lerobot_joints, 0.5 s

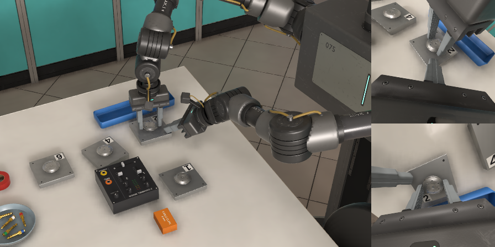R joints -65 138 49 102 -63 13 75, 521 -367 32, 0 0 -100, 95 -32 0, 47. L joints 83 -21 -104 79 -33 -37 -62, 485 -317 29, 47 -65 -60, -81 -59 0, 0. Torso joints 720. Camera 1250 864 1230, -44 -63 -64, -82 57 1
{"right_j1.pos": -65.2, "right_j2.pos": 137.9, "right_j3.pos": 48.5, "right_j4.pos": 101.5, "right_j5.pos": -63.1, "right_j6.pos": 13.1, "right_j7.pos": 74.8, "right_grip.pos": 42, "left_j1.pos": 83.5, "left_j2.pos": -20.6, "left_j3.pos": -103.6, "left_j4.pos": 78.5, "left_j5.pos": -32.5, "left_j6.pos": -37.4, "left_j7.pos": -61.7, "left_grip.pos": 0, "t1.pos": 719.9}

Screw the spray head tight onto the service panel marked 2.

{"right_j1.pos": -65.6, "right_j2.pos": 138.0, "right_j3.pos": 48.8, "right_j4.pos": 101.0, "right_j5.pos": -62.9, "right_j6.pos": 13.0, "right_j7.pos": 140.0, "right_grip.pos": 37, "left_j1.pos": 82.8, "left_j2.pos": -21.0, "left_j3.pos": -104.2, "left_j4.pos": 76.9, "left_j5.pos": -33.0, "left_j6.pos": -36.1, "left_j7.pos": -62.1, "left_grip.pos": 1, "t1.pos": 720.2}
